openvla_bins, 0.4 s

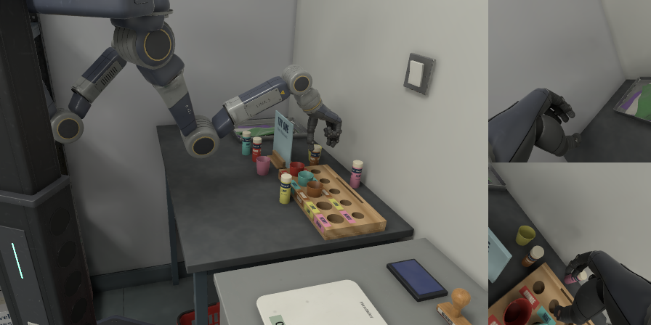R 234 -55 1170, 3 94 35, 85 -20 48, 60, tips 15 9 125, 24 84 125, 6 84 126, -10 40 66, -21 39 60. L -258 -302 1380, 29 66 70, -21 75 -62, 28, tips 15 -25 125, 21 -68 126, 4 -68 125, -12 -69 121, -27 -71 109. Base. Camera 1451, 3 -90 -44

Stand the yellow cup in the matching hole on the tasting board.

138 104 173 143 115 132 160 128 128 128 128 128 128 128 128 128 128 128 128 128 128 128 128 128 128 128 128 128 75 128 128 128 128 128 128 128 128 128 128 128 128 128 128 128 128 128 128
